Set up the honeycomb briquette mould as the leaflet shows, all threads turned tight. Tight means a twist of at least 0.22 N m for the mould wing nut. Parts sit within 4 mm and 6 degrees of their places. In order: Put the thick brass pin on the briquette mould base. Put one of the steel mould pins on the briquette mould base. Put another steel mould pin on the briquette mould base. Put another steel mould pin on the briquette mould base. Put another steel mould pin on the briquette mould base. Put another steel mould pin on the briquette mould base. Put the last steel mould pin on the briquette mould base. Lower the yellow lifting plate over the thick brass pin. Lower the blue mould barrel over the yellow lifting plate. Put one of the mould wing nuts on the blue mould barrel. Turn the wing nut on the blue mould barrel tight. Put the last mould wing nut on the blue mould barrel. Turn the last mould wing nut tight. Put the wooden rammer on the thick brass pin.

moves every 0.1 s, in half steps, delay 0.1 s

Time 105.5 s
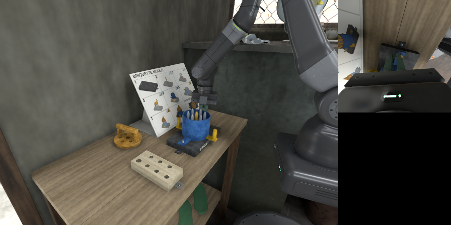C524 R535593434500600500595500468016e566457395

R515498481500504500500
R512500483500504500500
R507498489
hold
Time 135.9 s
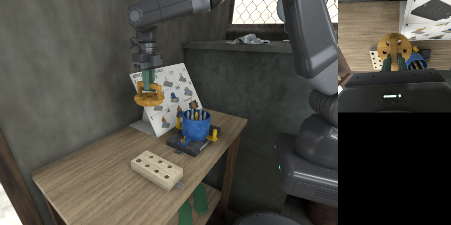C524 R479549408499600500556500583017e559456374

R610500508500504500500
R611500510500504500500
R609502509500504500500
R597506508
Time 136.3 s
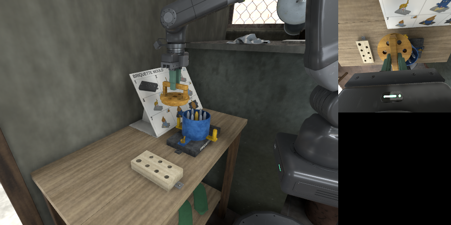C524 R504550410500600500559500581017e576446373

R583512506500502500500
R556526504
R532538503500502497500
R514534502500502497500
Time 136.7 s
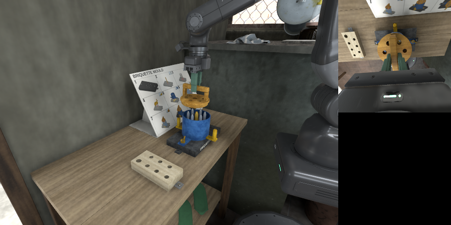C524 R522553411499600500561501580017e587442372

R504522499
R502510499
hold
hold
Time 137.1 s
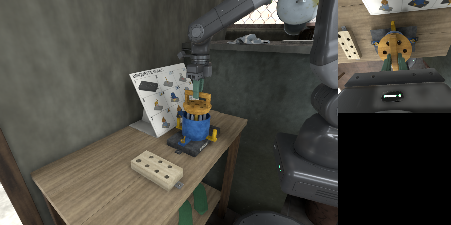C524 R523559411500600500561500579017e585443373

R502504499
R502512499
R502518499
R502518499
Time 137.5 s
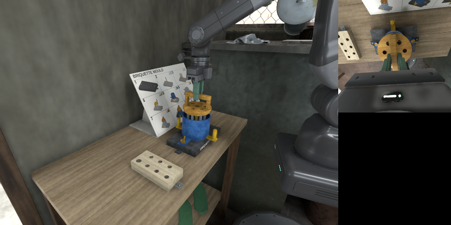C524 R523561411500600500561500579017e584444373

R502518499
R502516499
R503516500
R503514500
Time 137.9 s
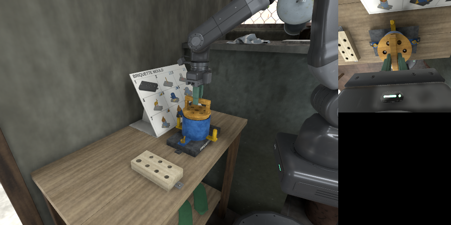C524 R523566411500600500561500579017e581445374

R501514502
R500510500
hold
R503500500
